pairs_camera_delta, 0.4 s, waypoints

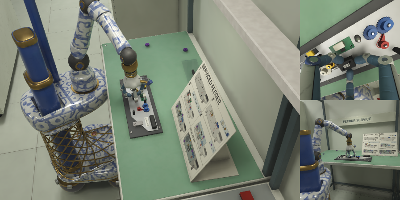R -76 -13 1621, 8 72 69, -74 51 -45, 30, tips 0 -25 132, 19 9 131, -20 11 132. Base. Camera 1093, -7 -74 -67

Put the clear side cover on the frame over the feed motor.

position x=+36 y=-45 z=-8 rotation rx=-0.3 ry=+0.0 rz=+0.4 grip=-1 thumb thumb_x=+0 thumb_y=+1 thumb_z=+0 index index_x=+1 index_y=+1 index_z=+0 middle middle_x=+1 middle_y=+0 middle_z=+0 | base forward=+0 left=+0 turn_left=+0.0
